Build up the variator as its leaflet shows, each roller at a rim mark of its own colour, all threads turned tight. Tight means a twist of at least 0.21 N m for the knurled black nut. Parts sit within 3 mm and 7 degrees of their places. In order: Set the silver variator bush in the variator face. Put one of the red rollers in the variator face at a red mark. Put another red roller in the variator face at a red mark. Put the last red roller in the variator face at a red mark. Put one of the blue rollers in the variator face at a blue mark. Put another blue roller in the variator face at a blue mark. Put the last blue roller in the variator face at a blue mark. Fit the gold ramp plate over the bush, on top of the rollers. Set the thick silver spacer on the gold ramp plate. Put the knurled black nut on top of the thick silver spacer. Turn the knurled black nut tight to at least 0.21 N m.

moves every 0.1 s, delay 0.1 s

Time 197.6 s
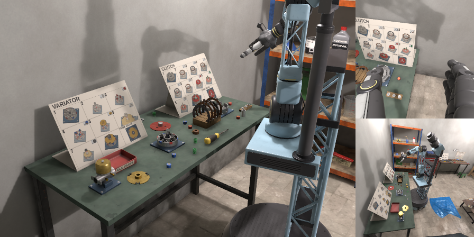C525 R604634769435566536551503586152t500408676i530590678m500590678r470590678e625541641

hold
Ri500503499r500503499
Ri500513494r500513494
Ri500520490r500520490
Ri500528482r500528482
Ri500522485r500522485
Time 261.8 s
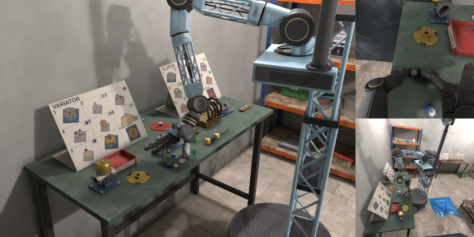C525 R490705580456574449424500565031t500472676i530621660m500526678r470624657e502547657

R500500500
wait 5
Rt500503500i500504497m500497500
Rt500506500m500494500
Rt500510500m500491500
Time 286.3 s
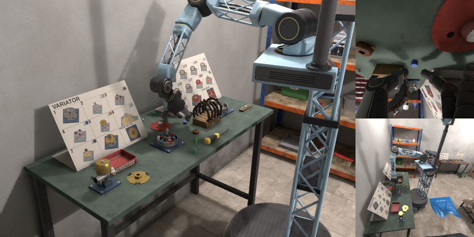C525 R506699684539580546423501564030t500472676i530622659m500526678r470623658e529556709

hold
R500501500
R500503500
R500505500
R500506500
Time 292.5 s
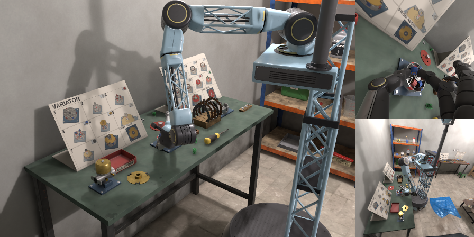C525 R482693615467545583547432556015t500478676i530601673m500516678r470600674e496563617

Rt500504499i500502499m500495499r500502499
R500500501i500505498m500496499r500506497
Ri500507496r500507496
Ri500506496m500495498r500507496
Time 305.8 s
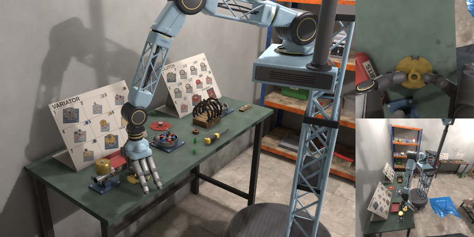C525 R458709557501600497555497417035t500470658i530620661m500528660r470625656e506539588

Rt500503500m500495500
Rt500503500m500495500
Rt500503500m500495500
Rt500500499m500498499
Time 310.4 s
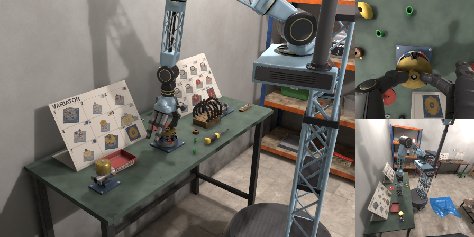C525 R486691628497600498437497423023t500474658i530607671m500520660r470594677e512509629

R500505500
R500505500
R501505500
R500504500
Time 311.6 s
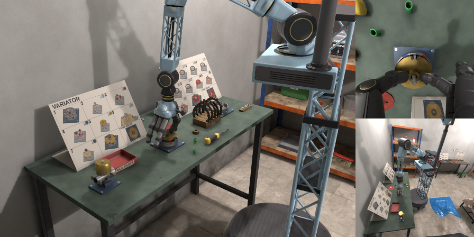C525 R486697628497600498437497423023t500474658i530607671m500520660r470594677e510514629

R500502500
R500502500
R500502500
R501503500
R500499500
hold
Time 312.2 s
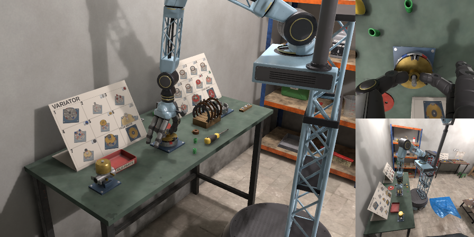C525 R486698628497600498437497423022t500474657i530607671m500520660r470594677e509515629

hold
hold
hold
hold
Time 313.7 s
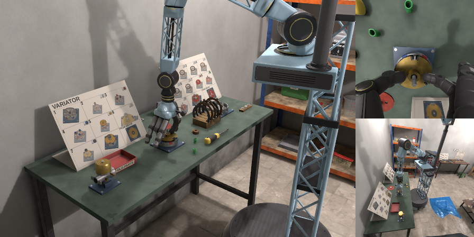C525 R486698628497600498437497423037t500468657i530611668m500528660r470603673e509515629

Rt500501501i500506495r500513490
Rr500511491
Rt500501500i500506495
hold
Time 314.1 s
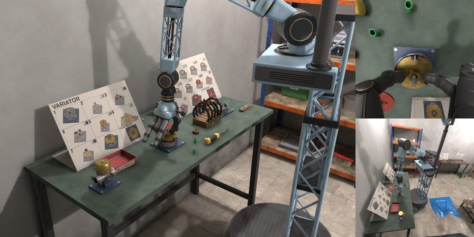C525 R486698628497600498437497423039t500467658i530617664m500529660r470622659e509515629

Ri500505496
Ri500505496
Ri500505496
Ri500504496
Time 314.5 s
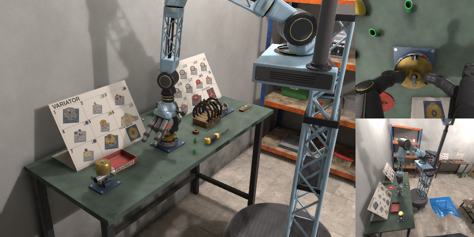C525 R486698628497600498437497423038t500467658i530621660m500529660r470624657e509515629

hold
R500496501i500503497
R500490502i500503497
R499481505t500501500
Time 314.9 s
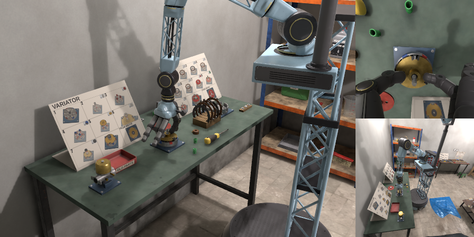C525 R486697628497600498437497423038t500467658i530621661m500529660r470624657e509515629

R497474511500501501500
R496471522500502502500i500503497
R496473535500502502500
R498479545500502503500
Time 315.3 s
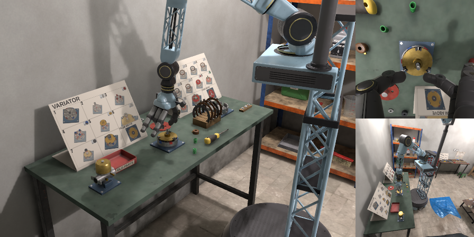C525 R485687634495600498435495424038t500468658i530620661m500529660r470624657e514507632

R501486551500502503500i500503497
R503492553501502503500
R503496553501501503500i500503497
R502499553501502504500i500506494
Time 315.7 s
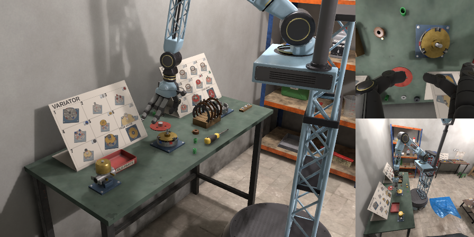C525 R485681654491600499434493425038t500468658i530618663m500529660r470624657e520501648

R499502554502502505500
R495505553502501505500
R488508549503498504500
R479512545503494503500
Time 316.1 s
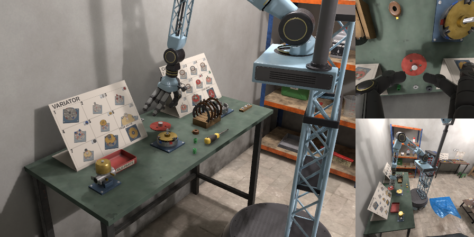C525 R484682675485599501433491426038t500468658i530619662m500529660r470624657e525502666

R471516539503489502500
R465519532503485501500
R460521526503482500500
R458521520502480500500
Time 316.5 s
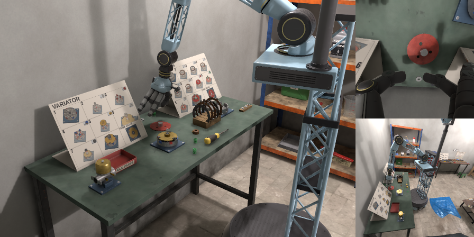C525 R472689691483598502447493416038t500468658i530619662m500529660r470624657e524512677

R457522514502479500500e488536512
R459522510502481501500
R464522504502484501500
R473520502502488501500
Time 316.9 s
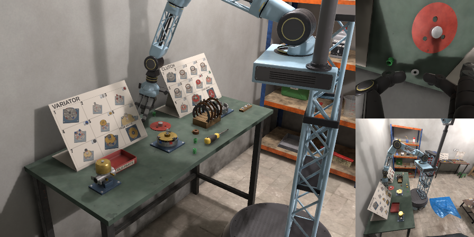C525 R455698696483599500472495404038t500468658i530619662m500529660r470624657e519526682

R484517501501493501500
R492512500501497501500
R497506500500499501500
hold
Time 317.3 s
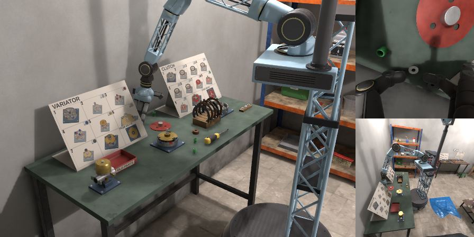C525 R449704697483599500481497402038t500468658i530619662m500529660r470624657e516536683

hold
hold
hold
R500502500
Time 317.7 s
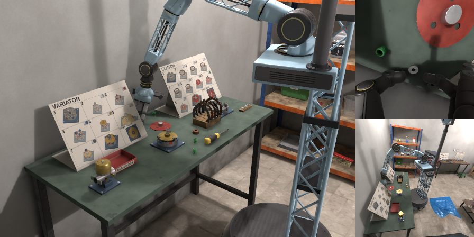C525 R449704697482598500481496402038t500468658i530619662m500529660r470624657e516536684

R500504502
R500505502
R500505501
R500505500
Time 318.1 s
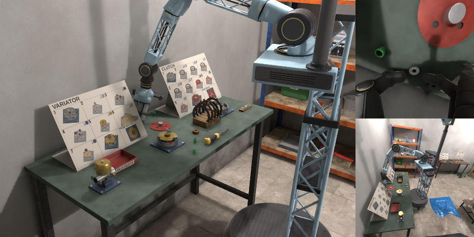C525 R449706697482598500481496402038t500468658i530619662m500529660r470624657e516537684

R500505500
R500505500
R500504500
R500503500
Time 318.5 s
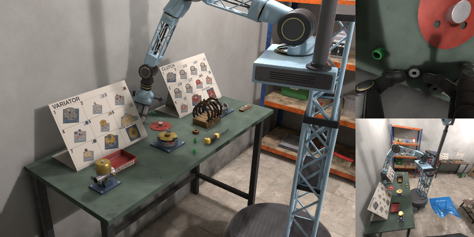C525 R449708697482598499481496402038t500468658i530619662m500529660r470624657e515539685

R500503500
R500503500
R500502500
R500502500i500506494
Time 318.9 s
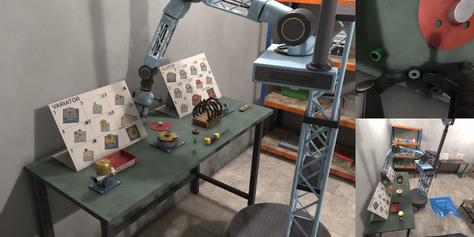C525 R448709697482598499481496402037t500468658i530619662m500529660r470624657e515540685

R501503500i500507494
R500500500i500507493
Rt500500501
Ri500503497
Ri500502498
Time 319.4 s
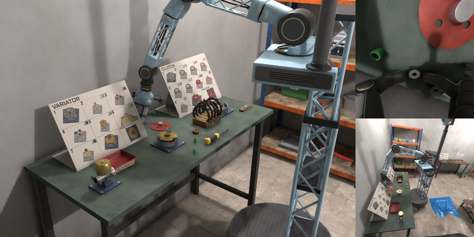C525 R448709697482598500481496402037t500469658i530622659m500529660r470624657e515540685

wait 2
Rt500501500
Rt500505500m500496500
hold
Rm500496500
Rt500503500m500496500
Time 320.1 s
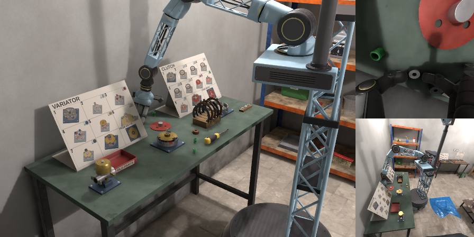C525 R448709697482598500481496402030t500472658i530621660m500526660r470624657e515540685

Rm500496500
Rt500503500m500496500
Rt500503500m500496500
Rt500504500m500496501
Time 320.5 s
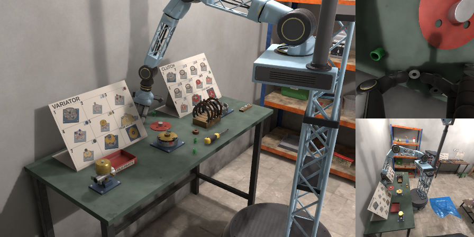C525 R448709697482598500481496402024t500475658i530621660m500522660r470624657e515540685

Rm500496501
Rt500504500m500495500
Rt500499499m500499499
Rt500501498i500501499m500496497r500497503
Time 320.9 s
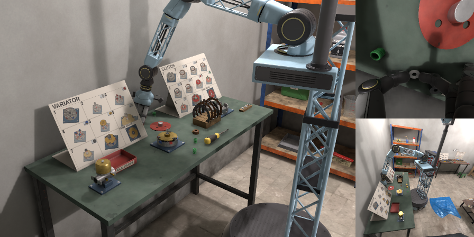C525 R448709697482598500481496402018t500477658i530621660m500519661r470624657e515540685

Rt500502498i500497502m500495497r500493506
Rt500503499i500494505
Ri500494505r500492506
R501501501i500495504r500492506
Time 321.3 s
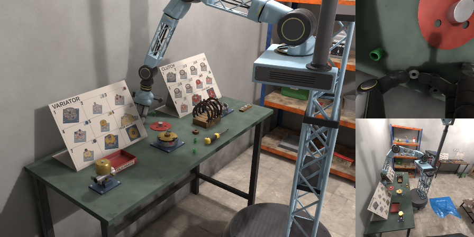C525 R448709697482598499481496402018t500477658i530617663m500518659r470618663e515540685

Ri500495504r500492506
Rt500503499r500492505
Ri500494504r500494504
hold
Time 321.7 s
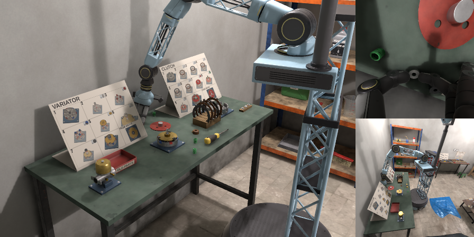C525 R448709697482598499481495402018t500477658i530616664m500518659r470608669e516540686

Rr500495503
R500502500i500493505r500497502
hold
R500499500500500500500i500492505r500498501
R500498501501500500500r500499500
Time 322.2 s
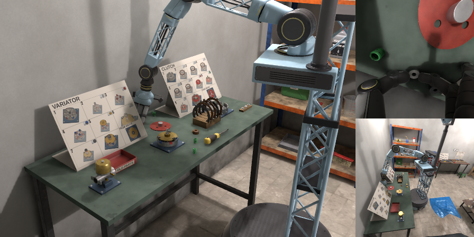C525 R448709697482598498481495402018t500477658i530615665m500518660r470604672e516541686

R501495501
R503490499502501501500i500492505m500495499r500499500
R508484498502503501500t500504498i500492505r500497501
R518479496501506501500i500493504
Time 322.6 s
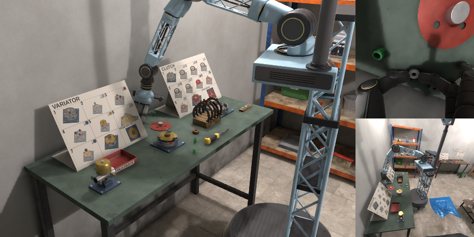C525 R449707697482598499481495402017t500477658i530608669m500518660r470603673e516538686

R529477492500509501500
R539477491500512502500i500496502
R545477488500513501500
R548478484500514500500
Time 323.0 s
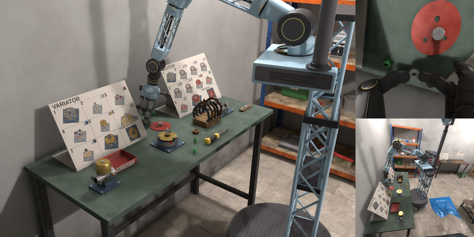C525 R459698695480598502469495405017t500477658i530601673m500518661r470600674e519525682

R546479480500514498500
R541480473499513497500
R533481465499510497500
R525484455500508497500
